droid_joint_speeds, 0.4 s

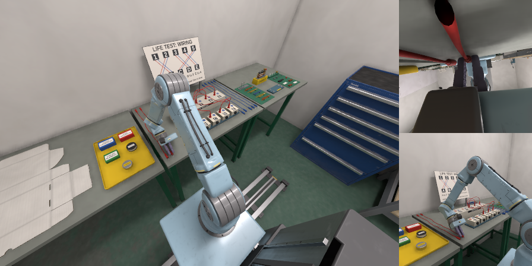R joints 8 49 14 102 -33 89 -15, 444 18 864, -70 0 -71, 0 -100 0, 11. Torso joints 512. Base. Camera 3 137 1498, 54 -40 -74, -60 -80 0

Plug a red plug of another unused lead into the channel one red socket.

[0.01, -0.07, 0.01, 0.03, -0.01, 0.06, -0.03, 1.00, 0.000, 0.000, 0.000, 0.000]
